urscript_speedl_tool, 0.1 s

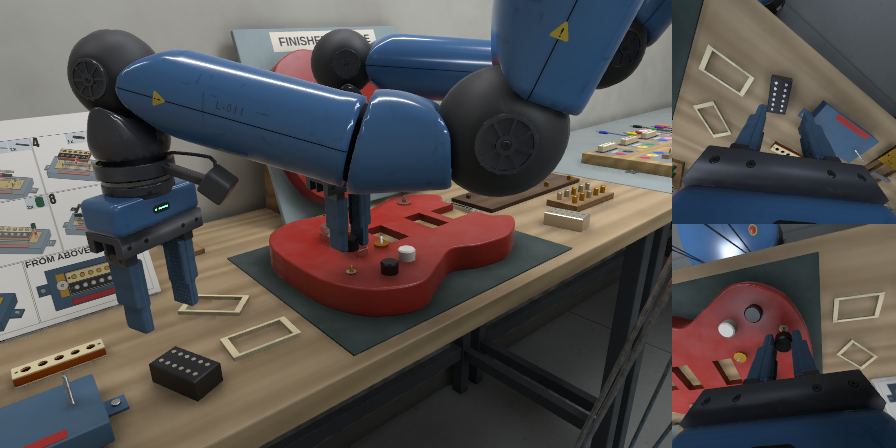R 6 241 594, 0 100 0, -81 0 -59, 24. L -188 237 427, 0 100 0, -50 0 -86, 48. Base. Camera 340, -2 35 94, 100 5 0

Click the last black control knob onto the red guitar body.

speedl(in_tool([0.002, -0.001, 0.067, 0.00, 0.00, 0.00]), a=5) # right
rq_move(215) # right
speedl(in_tool([0.000, 0.000, 0.000, 0.00, 0.00, 0.00]), a=5) # left
rq_move(125) # left
set_base([0.000, 0.000, 0.00])
